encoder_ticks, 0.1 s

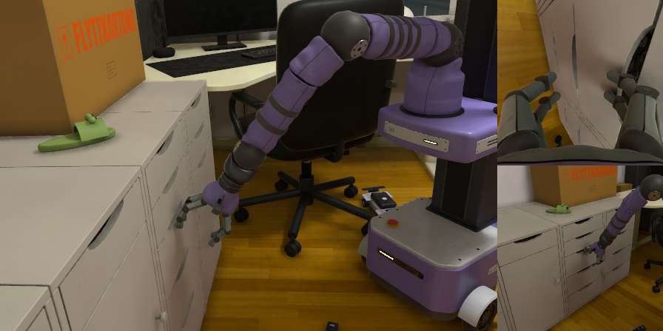R joints -9 75 -29 86 -49 -7 95, 696 -179 428, 45 -34 -83, 65 -51 56, 75, tips 18 -43 147, 18 48 146, -18 48 146, -18 -42 147. Torso joints 278. Camera 1090 734 1032, -47 -78 -40, -84 54 -5
1943,2896,1716,3021,1494,1973,3128,75,18,-43,147,18,48,146,-18,48,146,-18,-42,147,278

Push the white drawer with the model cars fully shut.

1900,2845,1712,3117,1507,1959,3119,110,18,-61,147,18,67,145,-18,64,146,-18,-61,147,278
